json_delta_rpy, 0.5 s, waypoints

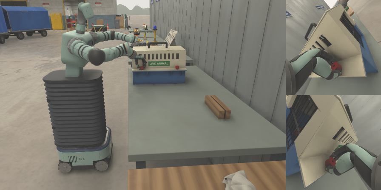R 524 -167 145, 21 11 -97, 84 48 24, 22, tips 12 21 104, 18 55 105, 3 55 105. L 538 169 145, 13 -20 -97, -52 82 -24, 21, tips 15 -22 104, 18 -56 105, 3 -55 105. Base. Camera 461 -1630 507, 4 93 -37, 100 -5 -2

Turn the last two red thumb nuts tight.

{"right": {"position": {"x": 0.1, "y": 0.9, "z": 2.4}, "grip": 0.08, "thumb": {"thumb_x": 3.0, "thumb_y": 15.6, "thumb_z": -3.8}, "index": {"index_x": -1.0, "index_y": -10.4, "index_z": -3.0}, "middle": {"middle_x": 1.0, "middle_y": -4.3, "middle_z": -2.0}}, "left": {"position": {"x": 0.9, "y": 0.7, "z": 0.0}, "rotation": {"roll": 0.0, "pitch": -0.1, "yaw": 0.0}, "grip": 0.07, "thumb": {"thumb_x": -2.5, "thumb_y": -13.2, "thumb_z": -3.3}, "index": {"index_x": -0.3, "index_y": 9.2, "index_z": -2.4}, "middle": {"middle_x": 0.1, "middle_y": 3.5, "middle_z": -1.6}}, "base": {"forward": 0.0, "left": 0.5, "turn_left": 0.0}}
